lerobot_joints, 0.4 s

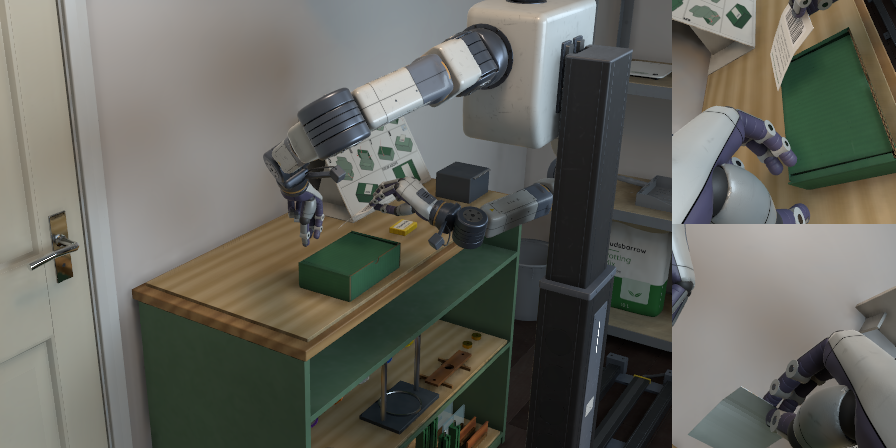R joints -15 1 -66 90 -123 -66 98, 325 111 183, 92 1 -38, 38 11 92, 0, tips 15 40 124, 24 51 125, 6 51 126, -10 43 56, -22 42 50. L joints 53 80 -86 115 97 -38 -50, 380 295 153, -2 5 -100, -32 95 6, 33, tips 15 -23 124, 23 -71 125, 6 -71 125, -10 -40 66, -21 -39 59. Torso joints 889. Base. Camera -677 1732 903, 53 -76 -38, -82 -57 0
{"right_j1.pos": -15.4, "right_j2.pos": 0.5, "right_j3.pos": -66.2, "right_j4.pos": 90.2, "right_j5.pos": -122.9, "right_j6.pos": -65.6, "right_j7.pos": 98.3, "right_grip.pos": 0, "right_thumb_x.pos": 14.9, "right_thumb_y.pos": 39.7, "right_thumb_z.pos": 124.1, "right_index_x.pos": 24.3, "right_index_y.pos": 50.9, "right_index_z.pos": 125.2, "right_middle_x.pos": 6.0, "right_middle_y.pos": 51.2, "right_middle_z.pos": 126.1, "right_ring_x.pos": -10.0, "right_ring_y.pos": 43.3, "right_ring_z.pos": 55.6, "right_little_x.pos": -22.0, "right_little_y.pos": 41.7, "right_little_z.pos": 50.5, "left_j1.pos": 52.8, "left_j2.pos": 79.6, "left_j3.pos": -85.8, "left_j4.pos": 114.7, "left_j5.pos": 97.5, "left_j6.pos": -37.9, "left_j7.pos": -50.2, "left_grip.pos": 35, "left_thumb_x.pos": 14.9, "left_thumb_y.pos": -22.6, "left_thumb_z.pos": 124.4, "left_index_x.pos": 23.3, "left_index_y.pos": -70.8, "left_index_z.pos": 125.3, "left_middle_x.pos": 6.1, "left_middle_y.pos": -71.3, "left_middle_z.pos": 124.8, "left_ring_x.pos": -9.9, "left_ring_y.pos": -40.1, "left_ring_z.pos": 65.8, "left_little_x.pos": -21.4, "left_little_y.pos": -39.0, "left_little_z.pos": 59.4, "t1.pos": 888.6, "forward.pos": 0.0, "left.pos": 0.0, "turn_left.pos": 0.0}

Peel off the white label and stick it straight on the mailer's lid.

{"right_j1.pos": -8.5, "right_j2.pos": -3.4, "right_j3.pos": -72.8, "right_j4.pos": 77.6, "right_j5.pos": -118.1, "right_j6.pos": -73.7, "right_j7.pos": 101.0, "right_grip.pos": 0, "right_thumb_x.pos": 16.0, "right_thumb_y.pos": 47.0, "right_thumb_z.pos": 121.4, "right_index_x.pos": 23.0, "right_index_y.pos": 46.4, "right_index_z.pos": 123.4, "right_middle_x.pos": 6.0, "right_middle_y.pos": 46.3, "right_middle_z.pos": 123.1, "right_ring_x.pos": -10.3, "right_ring_y.pos": 42.7, "right_ring_z.pos": 55.8, "right_little_x.pos": -21.3, "right_little_y.pos": 40.9, "right_little_z.pos": 51.2, "left_j1.pos": 52.8, "left_j2.pos": 79.7, "left_j3.pos": -85.8, "left_j4.pos": 114.8, "left_j5.pos": 97.5, "left_j6.pos": -37.8, "left_j7.pos": -50.3, "left_grip.pos": 35, "left_thumb_x.pos": 15.0, "left_thumb_y.pos": -22.4, "left_thumb_z.pos": 124.4, "left_index_x.pos": 23.3, "left_index_y.pos": -71.0, "left_index_z.pos": 125.3, "left_middle_x.pos": 6.1, "left_middle_y.pos": -71.5, "left_middle_z.pos": 124.9, "left_ring_x.pos": -9.8, "left_ring_y.pos": -40.1, "left_ring_z.pos": 65.4, "left_little_x.pos": -21.1, "left_little_y.pos": -39.2, "left_little_z.pos": 59.4, "t1.pos": 888.8, "forward.pos": 0.0, "left.pos": 0.1, "turn_left.pos": 0.0}
